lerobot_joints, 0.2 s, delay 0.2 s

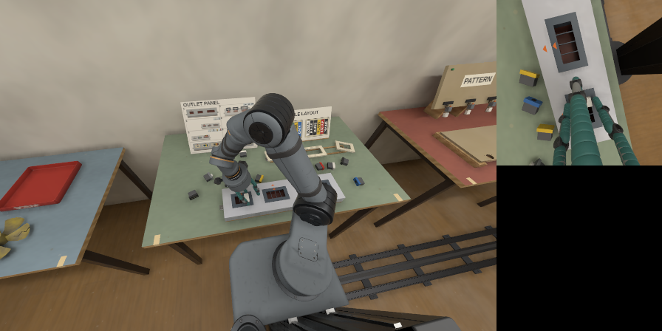R joints 29 -83 29 122 -29 52 113, 380 84 76, -1 -32 -95, -87 -47 16, 60. Torso joints 753. Base. Camera 15 156 761, 62 -11 -78, -17 -99 0
{"j1.pos": 28.9, "j2.pos": -82.8, "j3.pos": 29.1, "j4.pos": 122.3, "j5.pos": -28.6, "j6.pos": 52.3, "j7.pos": 112.7, "grip.pos": 47, "t1.pos": 753.2, "forward.pos": 0.0, "left.pos": 0.0, "turn_left.pos": 0.0}

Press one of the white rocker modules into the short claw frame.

{"j1.pos": 26.7, "j2.pos": -82.0, "j3.pos": 28.0, "j4.pos": 121.1, "j5.pos": -30.1, "j6.pos": 56.6, "j7.pos": 112.1, "grip.pos": 47, "t1.pos": 753.2, "forward.pos": 0.0, "left.pos": 0.0, "turn_left.pos": 0.0}
